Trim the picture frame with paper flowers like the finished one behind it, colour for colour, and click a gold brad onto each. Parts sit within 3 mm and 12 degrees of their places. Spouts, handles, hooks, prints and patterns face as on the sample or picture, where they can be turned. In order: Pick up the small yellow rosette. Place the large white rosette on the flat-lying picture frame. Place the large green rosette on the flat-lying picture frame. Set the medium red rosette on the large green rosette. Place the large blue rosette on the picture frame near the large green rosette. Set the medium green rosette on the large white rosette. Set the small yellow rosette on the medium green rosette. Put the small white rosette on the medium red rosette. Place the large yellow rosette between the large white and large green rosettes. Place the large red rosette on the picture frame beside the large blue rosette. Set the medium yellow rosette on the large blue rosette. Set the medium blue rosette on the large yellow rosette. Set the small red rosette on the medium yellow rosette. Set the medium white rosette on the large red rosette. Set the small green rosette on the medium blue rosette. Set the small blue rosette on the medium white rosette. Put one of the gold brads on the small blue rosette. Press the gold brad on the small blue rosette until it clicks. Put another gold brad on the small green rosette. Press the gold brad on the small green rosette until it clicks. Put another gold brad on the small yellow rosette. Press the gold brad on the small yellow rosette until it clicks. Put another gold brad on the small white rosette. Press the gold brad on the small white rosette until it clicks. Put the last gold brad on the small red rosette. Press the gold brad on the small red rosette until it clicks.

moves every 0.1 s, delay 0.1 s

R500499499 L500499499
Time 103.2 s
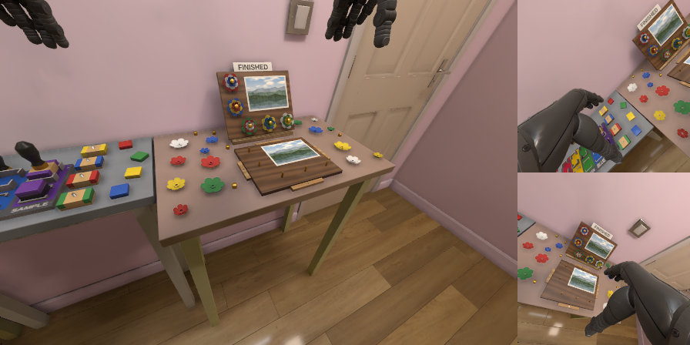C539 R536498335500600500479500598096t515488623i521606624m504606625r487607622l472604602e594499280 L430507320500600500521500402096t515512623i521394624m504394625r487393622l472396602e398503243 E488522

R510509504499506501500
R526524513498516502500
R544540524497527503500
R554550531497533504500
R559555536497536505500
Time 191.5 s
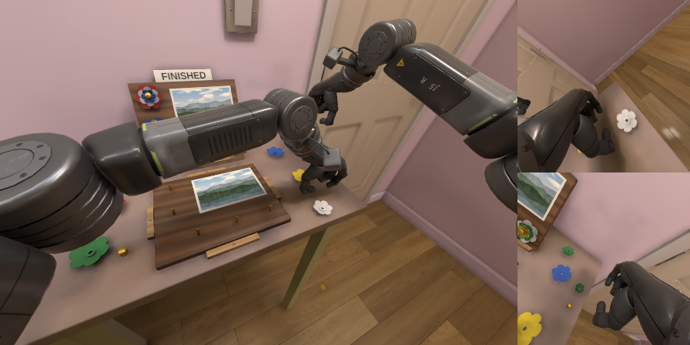C539 R547552376500600500459500591019t517523606i517571608m506543574r490540566l479539560e598530293 L543575330504600502406504466019t516477606i517429608m506456574r490460566l478461560e451536283 E488522

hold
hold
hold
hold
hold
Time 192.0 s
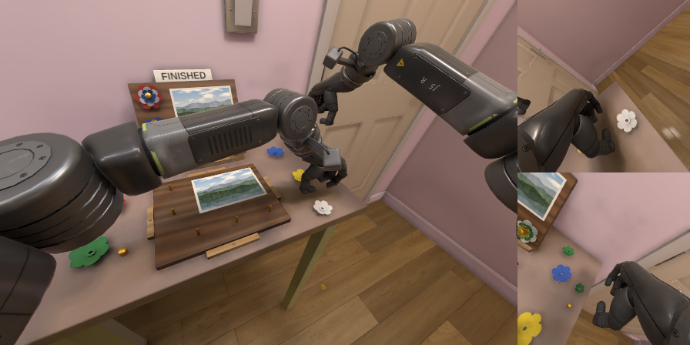C539 R547552376500600500459500591019t517523606i517571608m506543574r490540566l479539560e598530293 L543575330504600502406504466019t516477606i517429608m506456574r490460566l478461560e451536283 E488522

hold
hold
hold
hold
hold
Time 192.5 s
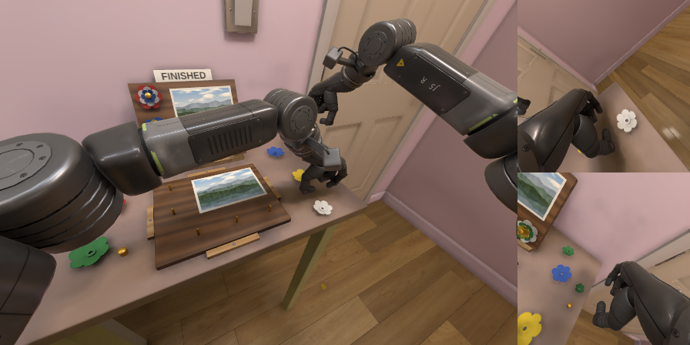C539 R547552376500600500459500591019t517523606i517571608m506543574r490540566l479539560e598530293 L543575330504600502406504466019t516477606i517429608m506456574r490460566l478461560e451536283 E488522

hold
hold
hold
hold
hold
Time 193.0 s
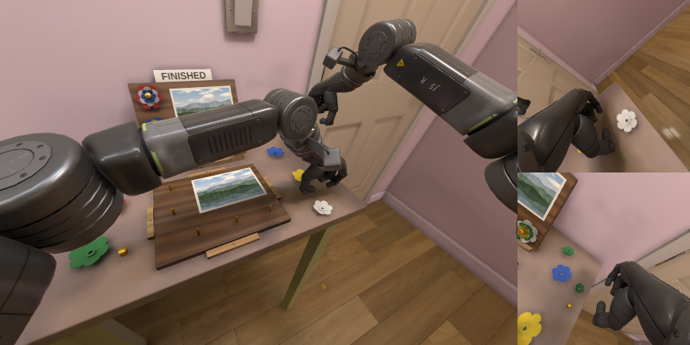C539 R547552376500600500459500591019t517523606i517571608m506543574r490540566l479539560e598530293 L543575330504600502406504466019t516477606i517429608m506456574r490460566l478461560e451536283 E488522

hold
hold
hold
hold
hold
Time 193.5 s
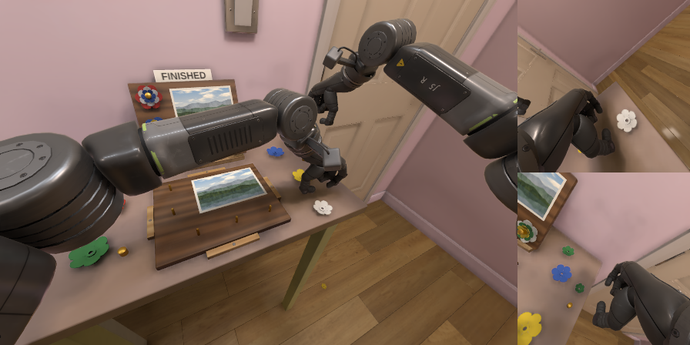C539 R547552376500600500459500591019t517523606i517571608m506543574r490540566l479539560e598530293 L543575330504600502406504466019t516477606i517429608m506456574r490460566l478461560e451536283 E488522

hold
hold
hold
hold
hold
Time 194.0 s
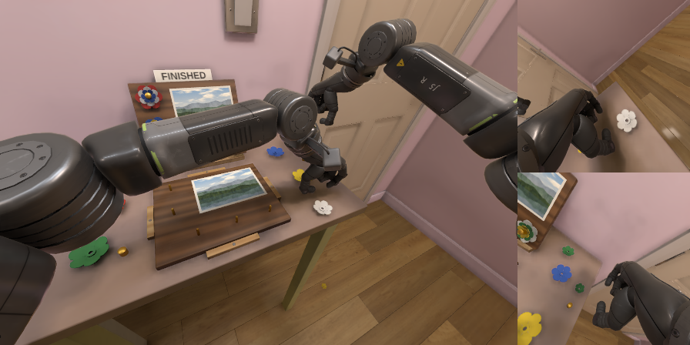C539 R547552376500600500459500591019t517523606i517571608m506543574r490540566l479539560e598530293 L543575330504600502406504466019t516477606i517429608m506456574r490460566l478461560e451536283 E488522

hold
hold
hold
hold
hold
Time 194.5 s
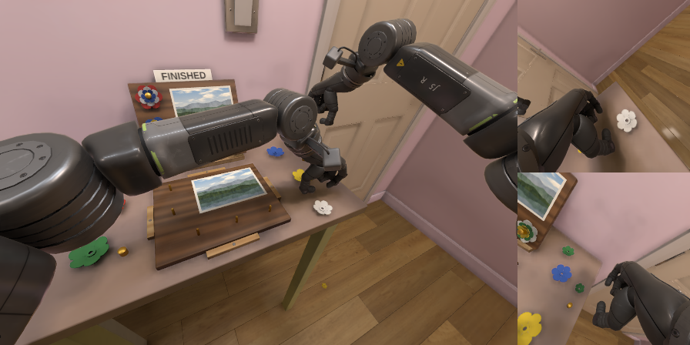C539 R547552376500600500459500591019t517523606i517571608m506543574r490540566l479539560e598530293 L543575330504600502406504466019t516477606i517429608m506456574r490460566l478461560e451536283 E488522

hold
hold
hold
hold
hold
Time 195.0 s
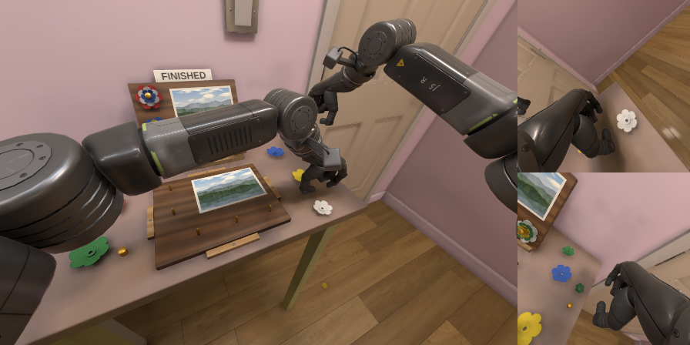C539 R547552376500600500459500591019t517523606i517571608m506543574r490540566l479539560e598530293 L543575330504600502406504466019t516477606i517429608m506456574r490460566l478461560e451536283 E488522

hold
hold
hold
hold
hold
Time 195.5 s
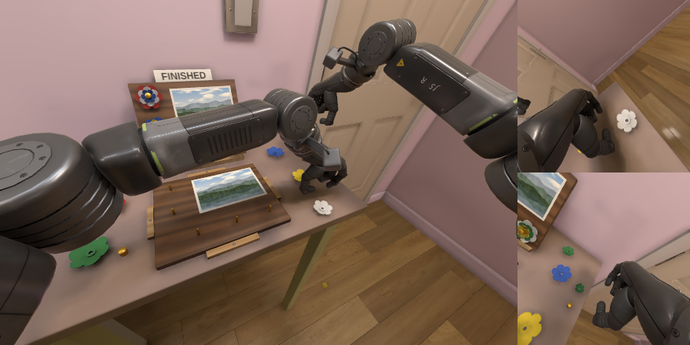C539 R547552376500600500459500591019t517523606i517571608m506543574r490540566l479539560e598530293 L543575330504600502406504466019t516477606i517429608m506456574r490460566l478461560e451536283 E488522

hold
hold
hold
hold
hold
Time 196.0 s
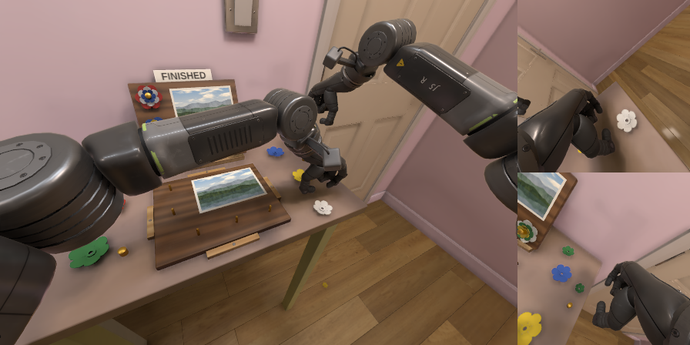C539 R547552376500600500459500591019t517523606i517571608m506543574r490540566l479539560e598530293 L543575330504600502406504466019t516477606i517429608m506456574r490460566l478461560e451536283 E488522

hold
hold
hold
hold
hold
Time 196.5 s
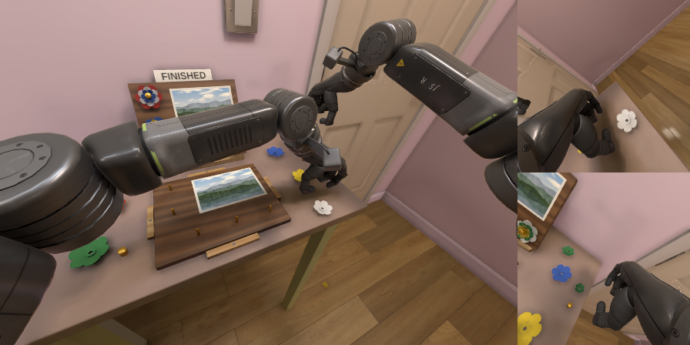C539 R547552376500600500459500591019t517523606i517571608m506543574r490540566l479539560e598530293 L543575330504600502406504466019t516477606i517429608m506456574r490460566l478461560e451536283 E488522

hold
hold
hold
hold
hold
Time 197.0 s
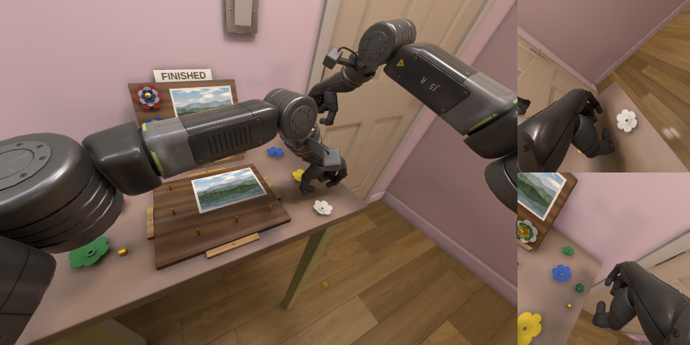C539 R547552376500600500459500591019t517523606i517571608m506543574r490540566l479539560e598530293 L543575330504600502406504466019t516477606i517429608m506456574r490460566l478461560e451536283 E488522

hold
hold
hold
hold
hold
